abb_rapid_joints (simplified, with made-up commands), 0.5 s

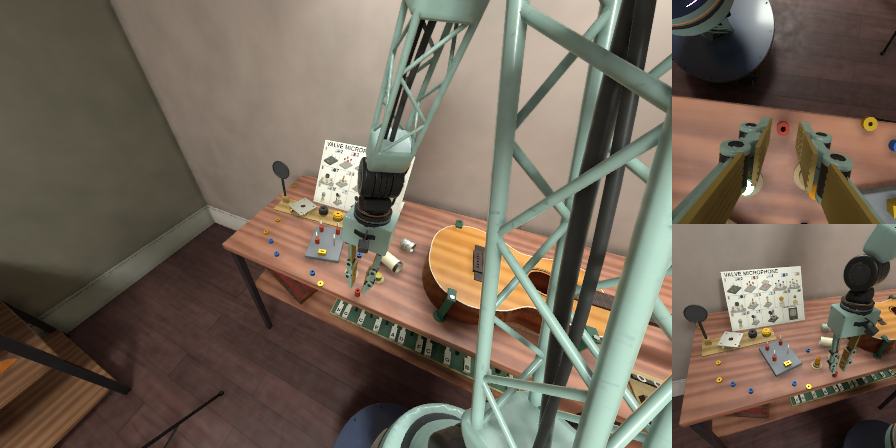R joints -10 21 142 14 24 -152, 444 103 69, -11 8 -99, 51 86 1, 32. Torso joints 17. Base. Head -5 42. Camera 64 204 653, 74 -6 -67, -8 -100 0
MoveAbsJ [-9.5,20.5,141.6,13.8,24.0,-152.5], v10, fine, tool0;
g_MoveTo 32.3;
Set_torso [16.8];
Set_base [0.0,0.0,0.0];
Set_head [-4.6,42.0];

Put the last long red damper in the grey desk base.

MoveAbsJ [-9.7,21.2,141.3,13.2,24.1,-151.7], v10, fine, tool0;
Set_base [-0.1,0.1,0.0];
